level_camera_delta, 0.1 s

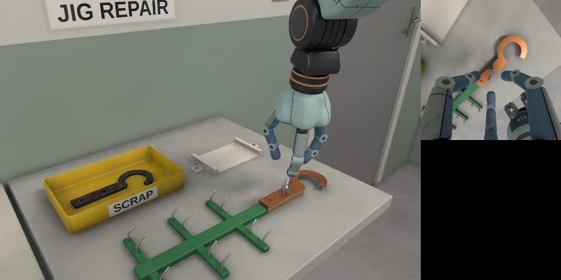R 152 314 548, -4 99 12, 78 11 -61, 43, tips 0 -30 146, 26 15 146, -25 15 146. Base. Camera 1225, 0 45 89, 100 0 0

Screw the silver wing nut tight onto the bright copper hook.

R500472500515496504501t500500500i500500500m500500500 B500500500
